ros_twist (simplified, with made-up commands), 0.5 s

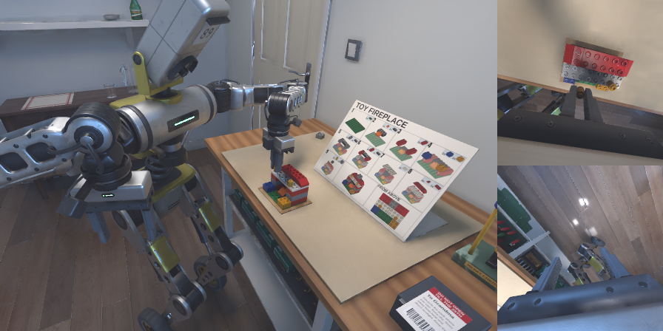R 290 -320 223, 0 0 -100, -77 -64 0, 73. L 320 178 125, 1 0 -100, 88 -47 1, 15. Base. Camera 673 -489 588, -49 70 -52, 82 57 1

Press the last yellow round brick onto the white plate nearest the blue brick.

right_twist: {linear: {x: 0.000, y: 0.000, z: 0.000}, angular: {x: 0.00, y: 0.00, z: 0.00}}
right_gripper: {position: 0.073}
left_twist: {linear: {x: -0.012, y: 0.036, z: -0.021}, angular: {x: 0.00, y: 0.00, z: 0.00}}
left_gripper: {position: 0.000}
cmd_vel: {linear: {x: 0.000, y: 0.000}, angular: {z: 0.000}}
